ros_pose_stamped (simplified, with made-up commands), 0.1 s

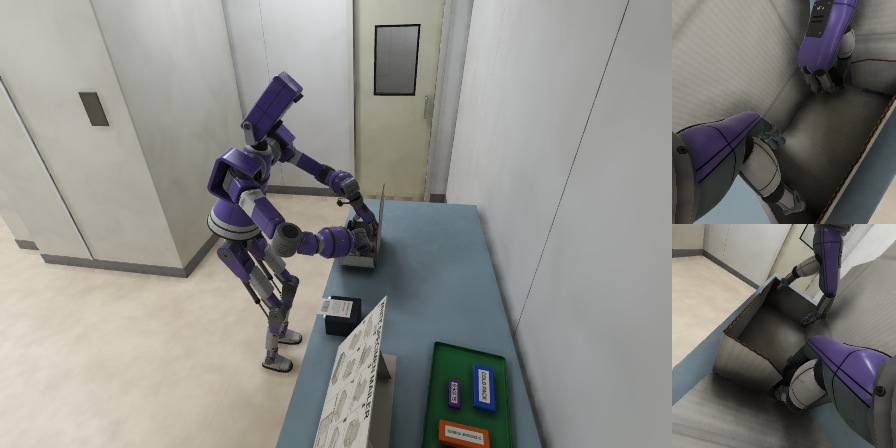R 505 -96 16, 0 1 -100, 16 99 1, 0, tips 16 41 122, 22 52 124, 5 54 124, -12 54 121. L 475 80 67, -17 20 -97, -92 32 23, 80, tips 15 1 124, 21 -94 125, 4 -94 125, -13 -94 121. Base. Camera 675 -1299 995, -19 82 -54, 98 20 -4
right_pose: {position: {x: 0.5054, y: -0.0957, z: 0.0158}, orientation: {x: 0.078, y: 0.997, z: 0.004, w: 0.000}}
right_gripper: {position: 0.0000}
right_thumb: {thumb_x: 0.0163, thumb_y: 0.0412, thumb_z: 0.1224}
right_index: {index_x: 0.0216, index_y: 0.0524, index_z: 0.1238}
right_middle: {middle_x: 0.0050, middle_y: 0.0535, middle_z: 0.1239}
right_ring: {ring_x: -0.0118, ring_y: 0.0541, ring_z: 0.1211}
left_pose: {position: {x: 0.4749, y: 0.0801, z: 0.0670}, orientation: {x: 0.569, y: -0.811, z: -0.130, w: 0.014}}
left_gripper: {position: 0.0800}
left_thumb: {thumb_x: 0.0151, thumb_y: 0.0008, thumb_z: 0.1244}
left_index: {index_x: 0.0210, index_y: -0.0941, index_z: 0.1252}
left_middle: {middle_x: 0.0044, middle_y: -0.0942, middle_z: 0.1249}
left_ring: {ring_x: -0.0125, ring_y: -0.0945, ring_z: 0.1213}
base: {forward: 0.0000, left: 0.0000, turn_left: 0.000}

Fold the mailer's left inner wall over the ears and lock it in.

right_pose: {position: {x: 0.5043, y: -0.0958, z: 0.0073}, orientation: {x: 0.078, y: 0.997, z: -0.001, w: -0.001}}
right_thumb: {thumb_x: 0.0183, thumb_y: 0.0592, thumb_z: 0.1139}
right_index: {index_x: 0.0201, index_y: 0.0429, index_z: 0.1193}
right_middle: {middle_x: 0.0050, middle_y: 0.0490, middle_z: 0.1220}
right_ring: {ring_x: -0.0118, ring_y: 0.0521, ring_z: 0.1206}
left_pose: {position: {x: 0.4785, y: 0.0870, z: 0.0526}, orientation: {x: 0.592, y: -0.802, z: -0.075, w: -0.026}}
left_gripper: {position: 0.0802}
left_thumb: {thumb_x: 0.0149, thumb_y: 0.0006, thumb_z: 0.1244}
left_index: {index_x: 0.0209, index_y: -0.0943, index_z: 0.1251}
left_middle: {middle_x: 0.0043, middle_y: -0.0944, middle_z: 0.1249}
left_ring: {ring_x: -0.0126, ring_y: -0.0944, ring_z: 0.1213}
